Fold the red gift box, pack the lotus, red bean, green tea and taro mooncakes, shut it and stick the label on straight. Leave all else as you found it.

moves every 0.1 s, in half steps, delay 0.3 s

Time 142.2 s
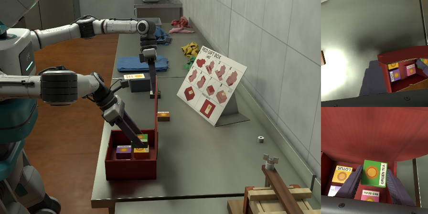C523 R481658540557582502503500400057e436579467 L494637603513593466498466406000e418580660

L500500500
R500520500
R502554499
R502584499
R500600500499500498500
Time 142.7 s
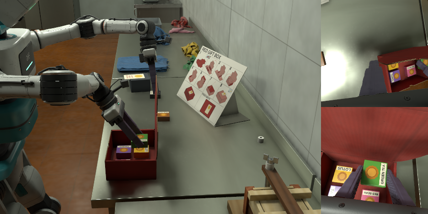C523 R481658540557582502503500400057e436579467 L494636603514593466498466406000e418580660

R498590501
R498562501
R500534500500500500515
hold
R500502500
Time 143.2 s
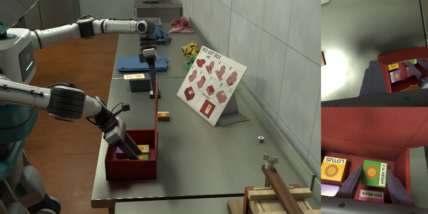C523 R481680540558582502503500400057e438591471 L494637603514593466498466406000e418580661

hold
hold
hold
hold
hold
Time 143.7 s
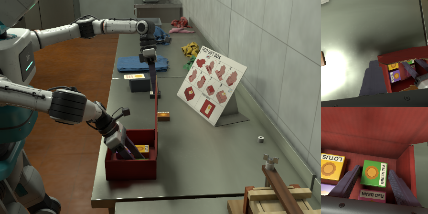C523 R481683540558582502503500400072e438594472 L494636603515593466498466406000e418580660

R500472500
R500444500
R500420500
R499408498501500502490
R498402496504498505500e482436473
R496402491510496509468
R494404485516496517500
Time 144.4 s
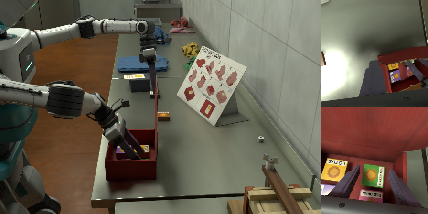C523 R481672540558582502503500400072e438588470 L494636603514593466498466406000e418580660

R490406482522494521461
R490404482525492522500
R492404482525492522487
R496404484523492523500
R502406488524492525495
